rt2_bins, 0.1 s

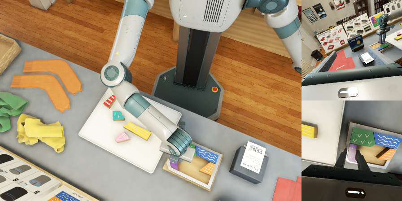R 662 33 38, 0 0 -100, 11 99 0, 37. L 453 484 342, 88 -35 -33, -42 -89 -19, 128. Base. Camera 905 39 1115, -40 -16 -90, -27 96 -4

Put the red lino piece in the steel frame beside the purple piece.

0 128 127 134 128 128 128 182 128 128 128 128 128 128 0 128 128 128
